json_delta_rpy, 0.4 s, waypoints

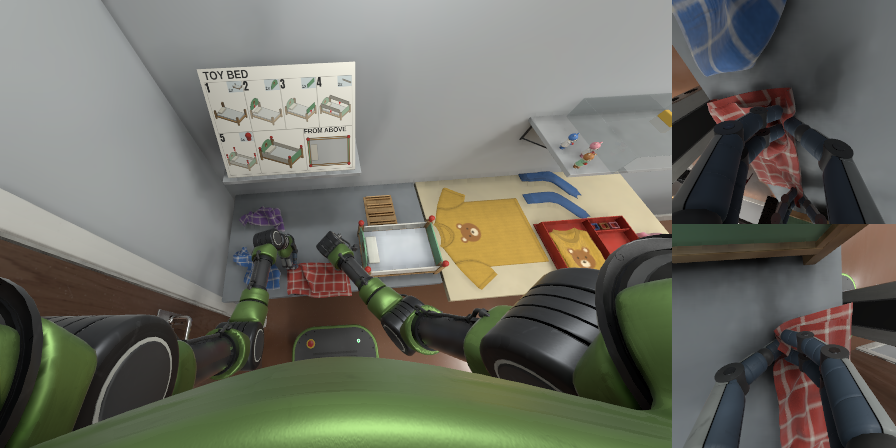R 421 -45 30, -28 -17 -95, -96 4 27, 0, tips 0 -7 147, 12 5 148, -12 6 147. L 438 154 28, -32 -14 -94, 91 -31 -27, 0, tips 0 8 147, 12 -9 148, -12 -5 148. Base. Camera 98 -3 1004, 47 -3 -88, -6 -100 0

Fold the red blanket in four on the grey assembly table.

{"right": {"position": {"x": -0.1, "y": -0.3, "z": -0.1}, "rotation": {"roll": -0.1, "pitch": 0.0, "yaw": 0.0}, "thumb": {"thumb_x": 0.0, "thumb_y": 25.1, "thumb_z": -15.2}, "index": {"index_x": 0.0, "index_y": -19.5, "index_z": -10.4}, "middle": {"middle_x": 0.0, "middle_y": -18.6, "middle_z": -10.0}}, "left": {"position": {"x": 3.0, "y": 0.6, "z": -0.6}, "rotation": {"roll": 0.1, "pitch": -0.1, "yaw": 0.0}, "thumb": {"thumb_x": 0.0, "thumb_y": -26.0, "thumb_z": -14.7}, "index": {"index_x": 0.0, "index_y": 20.5, "index_z": -10.1}, "middle": {"middle_x": 0.0, "middle_y": 18.8, "middle_z": -10.3}}, "base": {"forward": 0.0, "left": -0.1, "turn_left": 0.0}}
